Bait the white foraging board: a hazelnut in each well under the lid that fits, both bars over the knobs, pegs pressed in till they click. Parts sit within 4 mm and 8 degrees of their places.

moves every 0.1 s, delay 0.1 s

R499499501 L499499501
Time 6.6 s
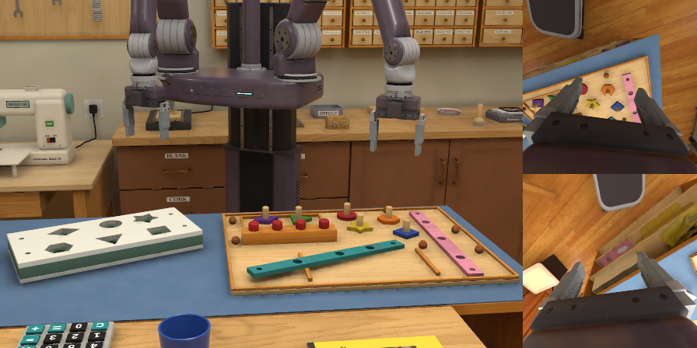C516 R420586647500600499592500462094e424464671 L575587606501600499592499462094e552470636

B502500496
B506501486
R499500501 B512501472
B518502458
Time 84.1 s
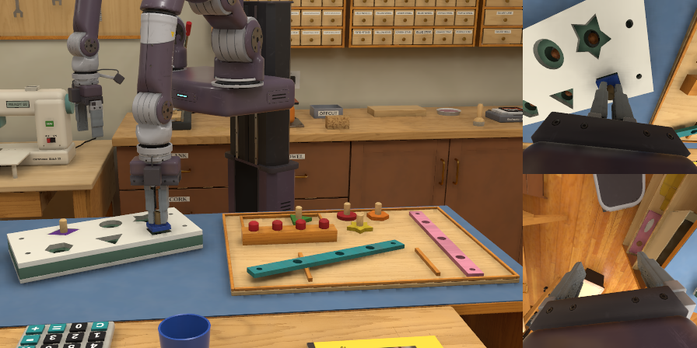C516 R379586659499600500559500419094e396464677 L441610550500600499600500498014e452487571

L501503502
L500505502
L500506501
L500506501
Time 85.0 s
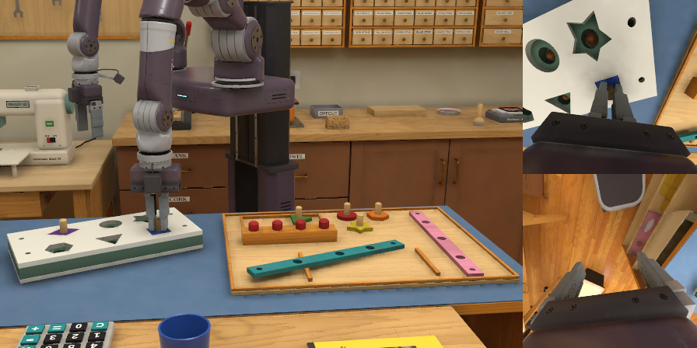C516 R379586659499600500559500419094e396464677 L441613550500600499600500498014e451490570

hold
hold
hold
L501493501
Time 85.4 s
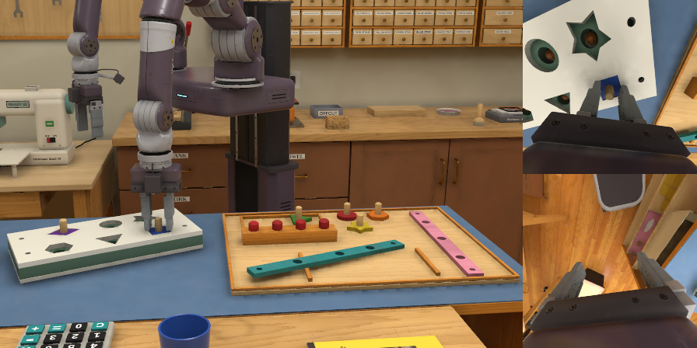C516 R379586659499600500559500419094e396464677 L442613550500600499600500498034e451490570

L501484501
L511480499
L529483497500498500500
L543488495500497500500
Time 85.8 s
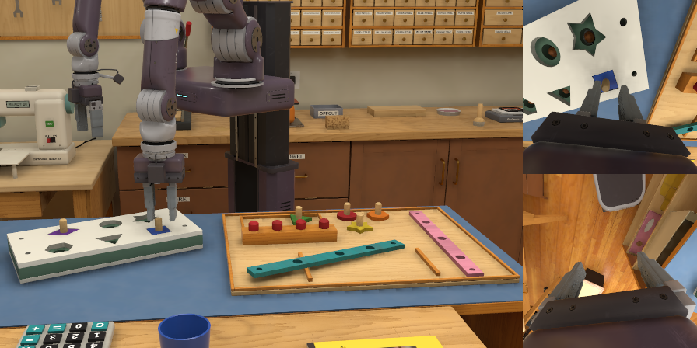C516 R379586659500600500559500419094e396464677 L445607549500600499600500499034e453485571

L550493495500497500500
L552497497500497500500
L553499499500496500500
L553499502500496499500
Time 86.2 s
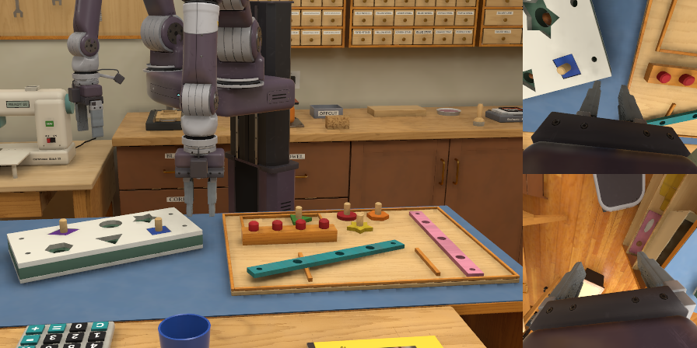C516 R379586659500600500559500419094e396464677 L467605547499600499600501503034e469481569

L553499504500497499500
L553499506500497499500
L553499508500496499500
L553499510500496499500
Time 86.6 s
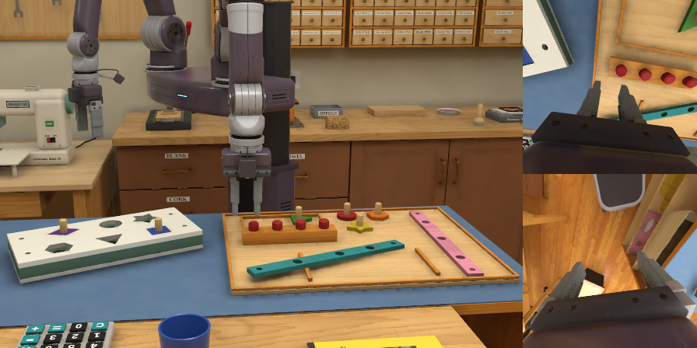C516 R379586659500600500559500419094e396464677 L490605549499600499600501509034e486481569

L552499513500497499500
L551500516500497499500
L551500517500497499500
L550499519500497499500
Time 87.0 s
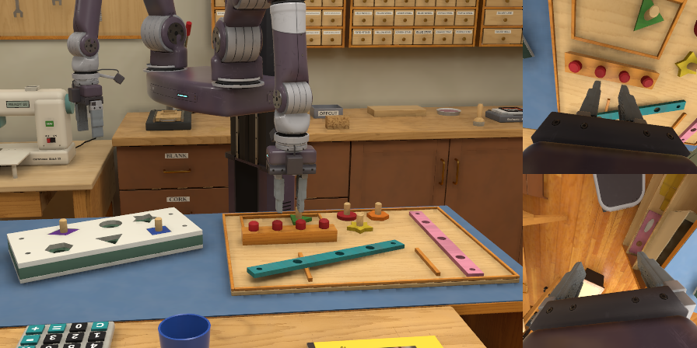C516 R379586659500600500559500419094e396464677 L513605554499600499599501513034e503481573

L549499522500496499500
L548500525500496499500
L547502526500497498500
L544504526500497498500
